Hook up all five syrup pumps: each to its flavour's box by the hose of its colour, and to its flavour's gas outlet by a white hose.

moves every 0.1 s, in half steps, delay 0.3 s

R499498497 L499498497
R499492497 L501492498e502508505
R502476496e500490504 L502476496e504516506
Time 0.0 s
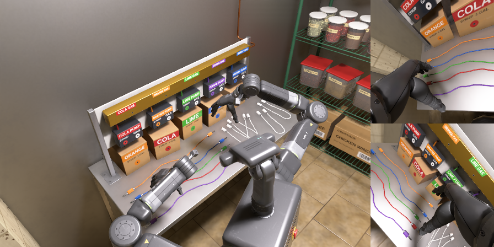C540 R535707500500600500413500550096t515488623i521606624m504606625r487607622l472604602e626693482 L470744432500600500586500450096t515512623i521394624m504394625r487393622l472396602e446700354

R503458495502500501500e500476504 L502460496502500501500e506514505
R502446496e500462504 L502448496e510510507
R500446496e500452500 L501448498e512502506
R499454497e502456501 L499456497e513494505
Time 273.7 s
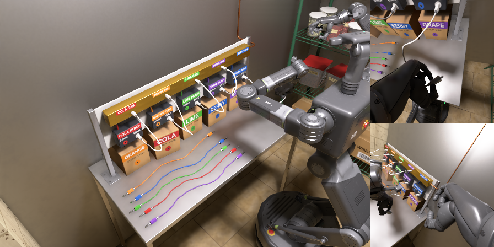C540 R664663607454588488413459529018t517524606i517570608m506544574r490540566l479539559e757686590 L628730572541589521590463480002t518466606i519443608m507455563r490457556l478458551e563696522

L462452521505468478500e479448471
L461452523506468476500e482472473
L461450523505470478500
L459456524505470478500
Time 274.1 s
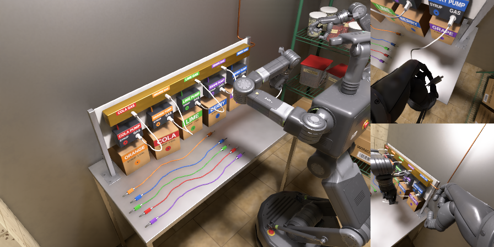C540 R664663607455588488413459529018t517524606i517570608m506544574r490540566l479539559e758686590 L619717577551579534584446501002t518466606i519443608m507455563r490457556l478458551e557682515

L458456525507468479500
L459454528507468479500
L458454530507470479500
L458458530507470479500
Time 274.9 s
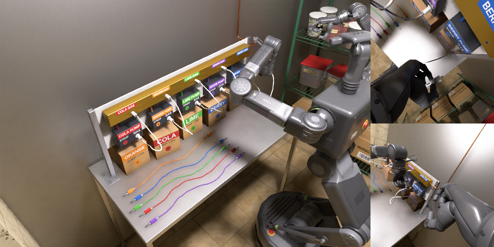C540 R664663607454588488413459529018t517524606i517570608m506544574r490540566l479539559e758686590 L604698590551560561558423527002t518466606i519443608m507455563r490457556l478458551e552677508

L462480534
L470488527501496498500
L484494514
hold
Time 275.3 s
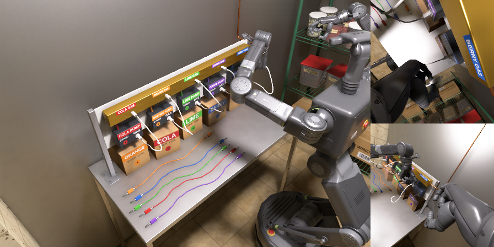C540 R664663607454588488413459529018t517524606i517570608m506544574r490540566l479539559e758686590 L593691599547552571542416534002t518466606i519443608m507455563r490457556l478458551e553677509

L499498497502500501500
hold
hold
L491498504500502500500
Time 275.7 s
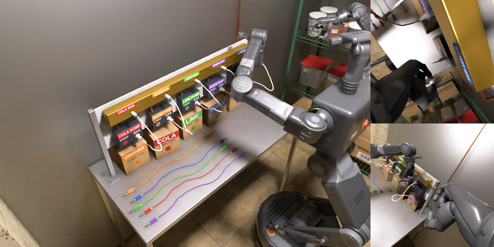C540 R664663607454588488413459529018t517524606i517570608m506544574r490540566l479539559e758686590 L591690602547552572542416534002t518466606i519443608m507455563r490457556l478458551e554676511

L484498514498504499500
L481500519497508496500
L481500519497510496500
L482498518498510499500
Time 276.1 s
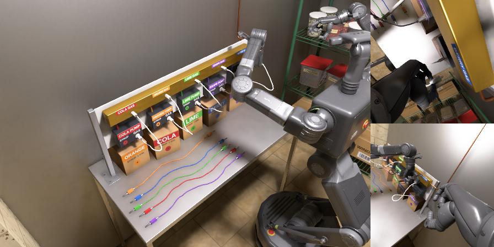C540 R664663607454588488413459529018t517524606i517570608m506544574r490540566l479539559e758686590 L589690603547552571542416533002t518466606i519443608m507455563r490457556l478458551e554676511

L480498517498508499500
L485498512
L488498510
L492496507
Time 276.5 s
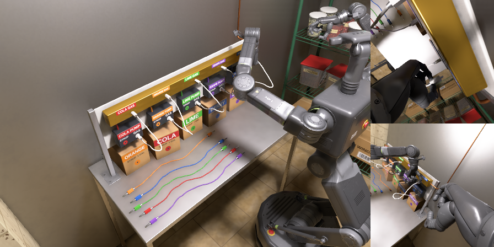C540 R664663607454588488413459529018t517524606i517570608m506544574r490540566l479539559e758686590 L586690607552552567543416532002t518466606i519443608m507455563r490457556l478458551e557676514

L493496505
L494498504
L494498504
L495498502
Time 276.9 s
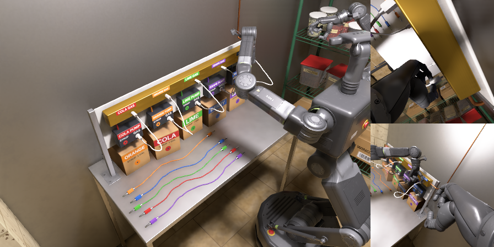C540 R664663607454588488413459529018t517524606i517570608m506544574r490540566l479539559e758686590 L584690610554553566543416532002t518466606i519443608m507455563r490457556l478458551e559676516

L495498502
hold
hold
hold
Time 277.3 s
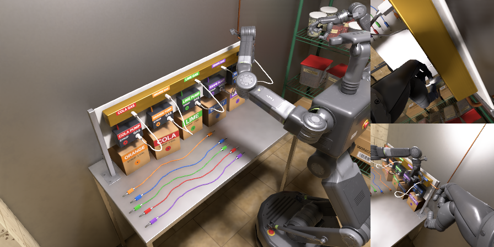C540 R664663607454588488413459529018t517524606i517570608m506544574r490540566l479539559e758686590 L583690611554553566543416532002t518466606i519443608m507455563r490457556l478458551e560675517

hold
L495498502t503480487i504521485
L493496505t503475483i505524481
L492496507t504474482i506526480
L489498508
L489498508
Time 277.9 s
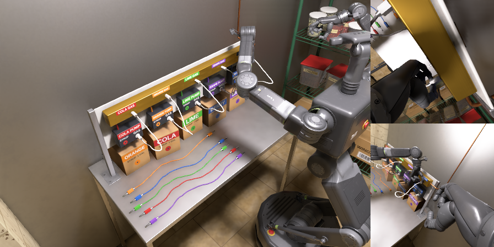C540 R664663607454588488413459529018t517524606i517570608m506544574r490540566l479539559e758686590 L583690612554553566543416532002t518466606i519443608m507455563r490457556l478458551e560675517

L486498509
hold
hold
hold
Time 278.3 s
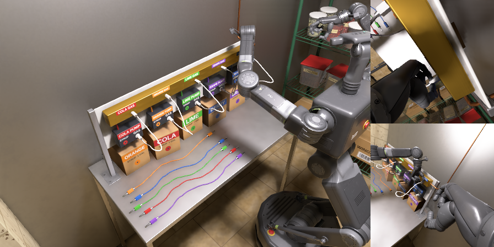C540 R665663607454588488413459529018t517524606i517570608m506544574r490540566l479539559e758686590 L582690613554553566543416532001t518465605i518442608m507455563r490457556l478458551e561675518

hold
L486500509
L485498512
L481498515
L480498517
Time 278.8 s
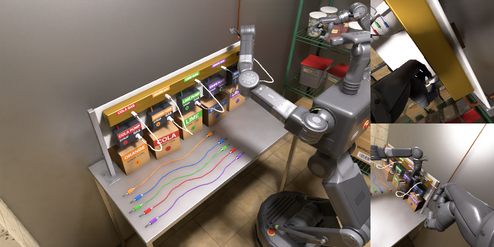C540 R665662606454588488414459529018t517524606i517570608m506544574r490540566l479539559e758686590 L582690613554553566543416532001t518464605i518442608m507455563r490457556l478458551e562675518

hold
L485498512
hold
hold
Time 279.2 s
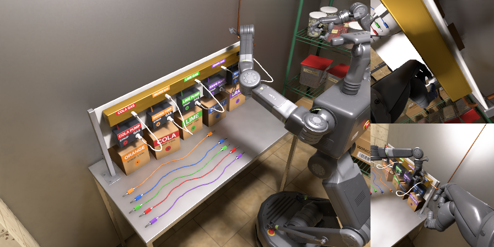C540 R665662606454588488414459529018t517524606i517570608m506544574r490540566l479539559e758686590 L582690614554553566543416532000t517464605i518442608m507455563r490457556l478458551e563674519

L491498504e497492492
L495498497
L499498493
L500498491
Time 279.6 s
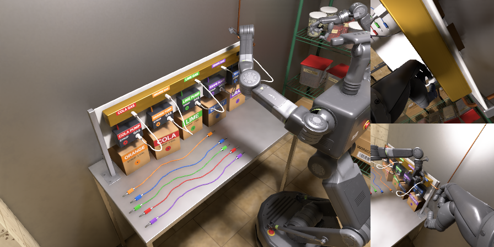C540 R665662606454588488413459529018t517524606i517570608m506544574r490540566l479539559e758686590 L581690614553553566543416532000t517464605i518442608m507455563r490457556l478458551e563674519

L502498492
hold
hold
L500498496t501486492i503515491
